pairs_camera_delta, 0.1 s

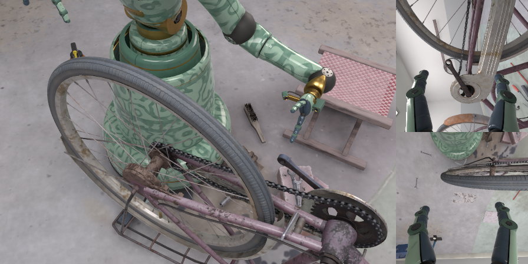R -273 -219 701, 0 61 79, 86 41 -31, 83, tips 0 -50 96, 0 49 97. L 219 -15 902, -55 67 -51, 15 68 72, 83, tips 0 50 96, 0 -49 97. Camera 1264, 0 -61 -79

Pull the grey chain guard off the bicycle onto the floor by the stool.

R: position x=+0 y=+0 z=+0 | L: position x=+1 y=+1 z=+2
